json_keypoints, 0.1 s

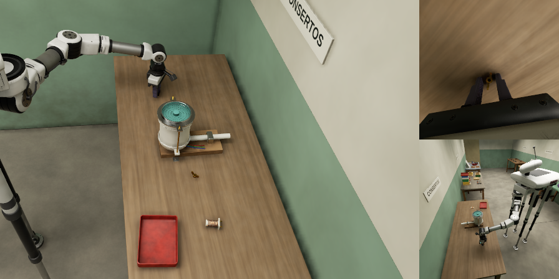R 846 162 15, 0 1 -100, -75 -67 -1, 28. Base. Camera 182 -1041 1200, 45 52 -73, 83 -54 13
{"arm": {"points": [846.2, 161.2, 135.3, 864.1, 178.3, 15.4, 828.4, 146.4, 15.2]}, "base": [0.0, 0.0, 0.000]}

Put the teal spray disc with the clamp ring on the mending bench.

{"arm": {"points": [846.4, 161.2, 147.3, 864.1, 178.3, 27.4, 828.4, 146.3, 27.2]}, "base": [0.1, 0.1, 0.000]}
